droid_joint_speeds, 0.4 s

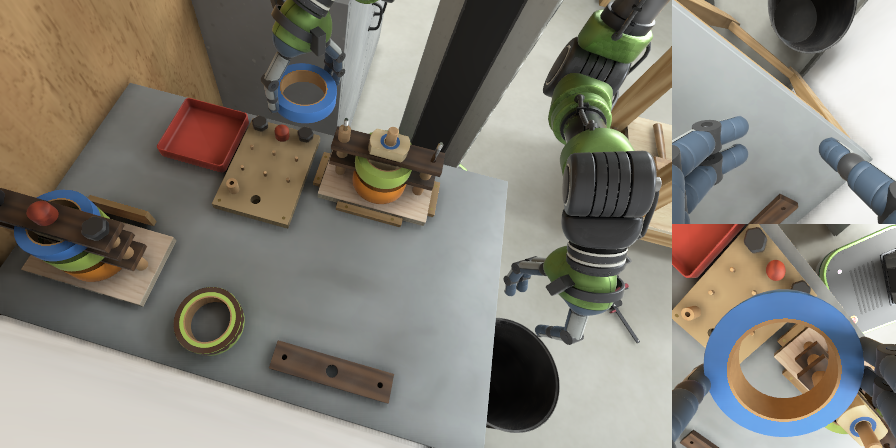R joints -18 0 133 -22 -98 -155, 450 -144 1043, 0 -1 -100, -96 29 0, 102, tips 0 -60 146, 12 59 147, -12 59 147. L joints 10 3 113 -27 -79 -138, 523 348 960, 12 2 -99, 59 81 8, 52, tips 0 35 145, 12 -34 146, -12 -34 147. Torso joints 693. Base. Camera 820 149 1521, -38 -20 -91, -58 82 6

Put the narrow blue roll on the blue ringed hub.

[-0.66, 0.19, -0.02, -0.26, -0.28, 0.22, 0.31, 0.000, 0.000, 0.000, 0.000, 0.000, 0.000, 0.000, 0.000, 0.000, 0.00, 0.00, 0.00, 0.00, 0.00, 0.00, 0.58, 0.000, 0.000, 0.000, 0.000, 0.000, 0.000, 0.000, 0.000, 0.000, 0.000, 0.000, 0.000, 0.000]
